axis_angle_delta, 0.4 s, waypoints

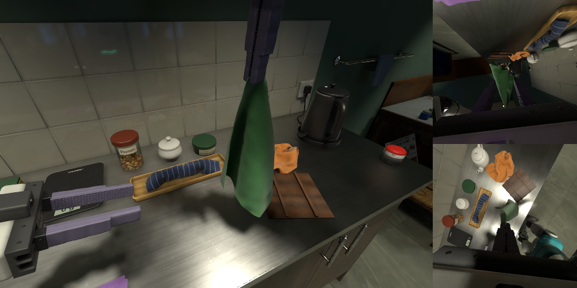R 413 -227 1298, 13 -1 -99, -96 -26 -12, 2. L 426 3 1101, 9 -97 -24, 100 9 0, 50. Base. Head -25 33. Camera 151 -38 1373, 76 -35 -55, -42 -91 0

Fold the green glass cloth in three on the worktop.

right position: 0.0 0.1 0.1; rotation: 0.00 0.01 -1.00 8.0; gripper: 0.4
left position: -1.1 -4.1 -0.9; rotation: -0.25 -0.10 0.96 9.6
base: 0.0 0.0 0.0
